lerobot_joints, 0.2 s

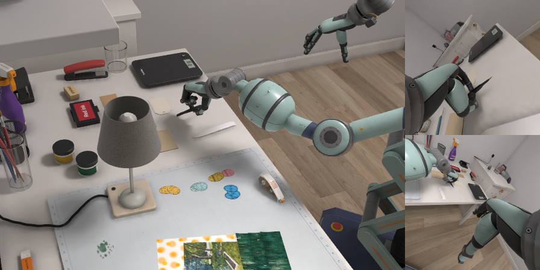R joints 97 24 -84 128 -117 101 -81, 436 -15 220, 0 0 -100, 100 0 0, 96, tips 15 -12 123, 21 106 124, 4 106 125, -13 107 122. L joints 55 17 -33 59 33 -53 -13, 779 200 42, 26 13 -96, -87 46 -17, 0, tips 18 -36 106, 19 -54 108, 6 -44 64, -10 -42 58. Torso joints 313. Camera 295 1382 984, 27 -73 -63, -92 -38 4
{"right_j1.pos": 97.0, "right_j2.pos": 24.2, "right_j3.pos": -83.8, "right_j4.pos": 127.7, "right_j5.pos": -116.7, "right_j6.pos": 101.1, "right_j7.pos": -80.8, "right_grip.pos": 100, "right_thumb_x.pos": 14.9, "right_thumb_y.pos": -12.0, "right_thumb_z.pos": 123.1, "right_index_x.pos": 21.1, "right_index_y.pos": 105.6, "right_index_z.pos": 124.2, "right_middle_x.pos": 3.9, "right_middle_y.pos": 106.3, "right_middle_z.pos": 125.3, "right_ring_x.pos": -12.5, "right_ring_y.pos": 106.7, "right_ring_z.pos": 121.6, "left_j1.pos": 54.6, "left_j2.pos": 17.0, "left_j3.pos": -33.3, "left_j4.pos": 58.7, "left_j5.pos": 32.8, "left_j6.pos": -53.2, "left_j7.pos": -12.7, "left_grip.pos": 0, "left_thumb_x.pos": 17.7, "left_thumb_y.pos": -36.4, "left_thumb_z.pos": 106.1, "left_index_x.pos": 19.3, "left_index_y.pos": -54.1, "left_index_z.pos": 107.7, "left_middle_x.pos": 6.3, "left_middle_y.pos": -44.3, "left_middle_z.pos": 64.3, "left_ring_x.pos": -10.0, "left_ring_y.pos": -42.3, "left_ring_z.pos": 57.8, "t1.pos": 313.5}

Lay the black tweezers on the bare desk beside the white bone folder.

{"right_j1.pos": 96.9, "right_j2.pos": 24.2, "right_j3.pos": -83.8, "right_j4.pos": 127.7, "right_j5.pos": -116.7, "right_j6.pos": 101.1, "right_j7.pos": -80.8, "right_grip.pos": 100, "right_thumb_x.pos": 14.9, "right_thumb_y.pos": -12.0, "right_thumb_z.pos": 123.1, "right_index_x.pos": 21.1, "right_index_y.pos": 105.6, "right_index_z.pos": 124.2, "right_middle_x.pos": 3.9, "right_middle_y.pos": 106.3, "right_middle_z.pos": 125.3, "right_ring_x.pos": -12.6, "right_ring_y.pos": 106.7, "right_ring_z.pos": 121.6, "left_j1.pos": 56.6, "left_j2.pos": 10.7, "left_j3.pos": -34.6, "left_j4.pos": 52.4, "left_j5.pos": 28.6, "left_j6.pos": -49.4, "left_j7.pos": -9.8, "left_grip.pos": 0, "left_thumb_x.pos": 18.5, "left_thumb_y.pos": -39.8, "left_thumb_z.pos": 104.5, "left_index_x.pos": 19.7, "left_index_y.pos": -50.7, "left_index_z.pos": 105.8, "left_middle_x.pos": 6.3, "left_middle_y.pos": -44.3, "left_middle_z.pos": 64.4, "left_ring_x.pos": -10.0, "left_ring_y.pos": -42.5, "left_ring_z.pos": 57.1, "t1.pos": 313.5}
